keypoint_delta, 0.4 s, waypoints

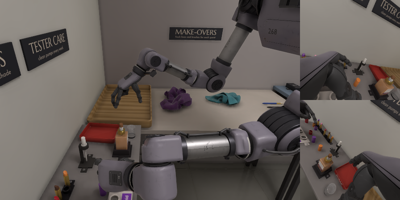R -93 388 783, 0 100 0, -93 0 -37, 96, tips 15 -12 123, 26 105 124, 5 106 125, -11 40 66, -27 38 59. L -99 427 447, -9 58 81, 99 0 10, 54, tips 15 0 124, 25 -93 126, 5 -43 74, -11 -40 66, -27 -38 59. Base. Camera 574, 1 43 90, 100 -2 0

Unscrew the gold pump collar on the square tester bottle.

R500500500501500500501500500t500500500i500500500m500500500r500501499l500500500 L500500500505500501496500500t500500500i500500500m500500500r500500500l500500500 B500500593
